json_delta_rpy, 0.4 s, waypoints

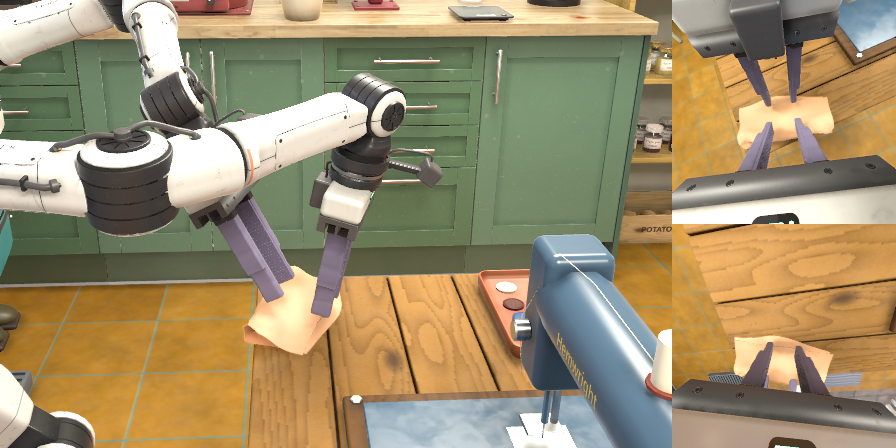R 558 -191 830, -19 9 -98, -40 -92 -1, 40. L 498 -165 844, 44 -19 -87, -41 -91 0, 40. Camera 390 -1086 1325, 18 90 -40, 98 -20 0

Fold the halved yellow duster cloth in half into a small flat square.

{"right": {"position": {"x": -3.9, "y": -1.1, "z": -9.3}, "rotation": {"roll": -0.5, "pitch": 0.3, "yaw": -0.6}}, "left": {"position": {"x": -2.1, "y": -2.0, "z": -17.9}, "rotation": {"roll": -0.9, "pitch": -0.6, "yaw": -0.5}}}
